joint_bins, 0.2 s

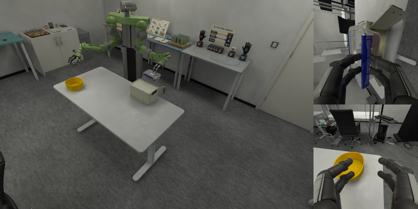R joints 36 -30 93 46 40 -64 81, 597 -473 231, 82 -21 -53, -24 -97 1, 60, tips 18 -38 146, 18 38 146, -18 38 146, -18 -37 146. L joints 63 -19 83 44 101 -118 -32, 470 483 234, 81 -34 -49, -45 19 -87, 12, tips 18 12 146, 18 -16 146, -18 -15 146, -18 14 145. Torso joints 657. Base. Camera 2147 843 1202, -75 -14 -64, -23 97 6

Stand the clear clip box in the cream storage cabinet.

128 128 128 128 128 128 128 122 128 128 128 128 128 128 128 128 128 128 128 128 139 129 113 125 128 128 109 0 128 128 128 128 128 128 128 128 128 128 128 128 128 128 128 128
